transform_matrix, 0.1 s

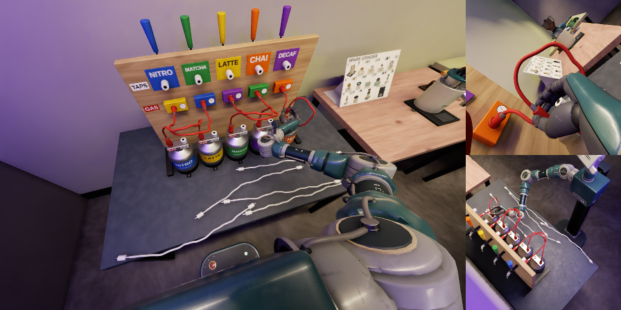R 597 -426 237, 94 -34 2, -34 -94 4, 12, tips 17 34 124, 23 62 126, 6 60 126, -10 43 55, -22 42 51. Base. Head -16 56. Camera 121 -25 719, 54 -15 -83, -28 -96 0
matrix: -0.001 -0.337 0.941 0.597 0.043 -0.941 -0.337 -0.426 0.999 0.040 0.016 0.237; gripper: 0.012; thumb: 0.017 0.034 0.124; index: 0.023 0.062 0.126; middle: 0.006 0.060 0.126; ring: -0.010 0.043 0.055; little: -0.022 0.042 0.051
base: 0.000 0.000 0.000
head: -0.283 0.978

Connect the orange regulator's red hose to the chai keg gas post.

matrix: 0.041 -0.334 0.942 0.594 0.120 -0.934 -0.336 -0.426 0.992 0.127 0.002 0.234; gripper: 0.001; thumb: 0.018 0.059 0.114; index: 0.021 0.048 0.121; middle: 0.005 0.048 0.120; ring: -0.010 0.043 0.056
